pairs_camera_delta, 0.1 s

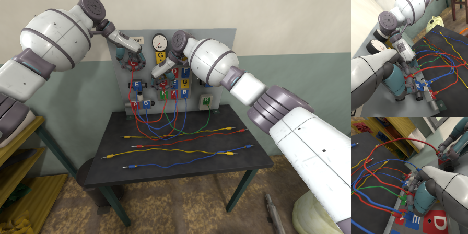R -64 -152 762, 6 63 78, -100 9 0, 3, tips 24 41 134, 28 72 136, 9 56 79. L -200 -230 680, -3 67 75, -99 10 -13, 2, tips 27 -42 134, 28 -72 136, 9 -56 79. Base. Head -3 38. Camera 557, 0 -79 -62

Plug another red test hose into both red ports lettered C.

R: position x=+1 y=+2 z=-2 rotation rx=+3.0 ry=-1.1 rz=-0.2 grip=+8 thumb thumb_x=+0 thumb_y=-7 thumb_z=-1 index index_x=-1 index_y=+9 index_z=-1 middle middle_x=+0 middle_y=-2 middle_z=+4 | L: position x=+0 y=+3 z=-2 rotation rx=+3.0 ry=+0.1 rz=+0.7 grip=+8 thumb thumb_x=-1 thumb_y=+7 thumb_z=-1 index index_x=-1 index_y=-7 index_z=-1 middle middle_x=+0 middle_y=+1 middle_z=+4 | base forward=+0 left=+0 turn_left=+0.0
